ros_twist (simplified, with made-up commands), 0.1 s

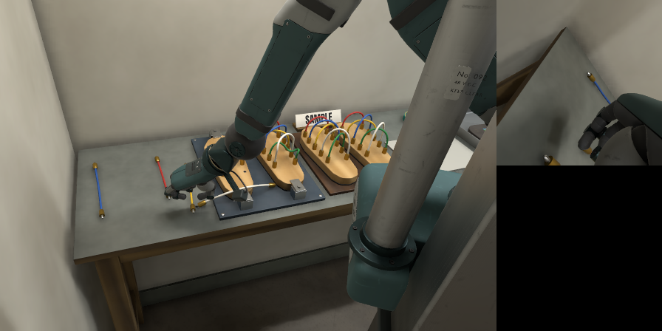R 138 536 28, 33 8 -94, -30 96 -2, 13, tips 18 27 106, 18 66 107, 7 44 74. Base. Camera -436 279 612, 77 18 -61, 27 -96 6

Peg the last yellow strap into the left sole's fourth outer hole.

twist: {linear: {x: 0.011, y: 0.002, z: -0.076}, angular: {x: 0.00, y: 0.00, z: 0.00}}
gripper: {position: 0.013}
thumb: {thumb_x: 0.000, thumb_y: 0.000, thumb_z: 0.000}
index: {index_x: 0.000, index_y: 0.000, index_z: 0.000}
middle: {middle_x: 0.000, middle_y: 0.000, middle_z: 0.000}
cmd_vel: {linear: {x: 0.000, y: 0.000}, angular: {z: 0.00}}
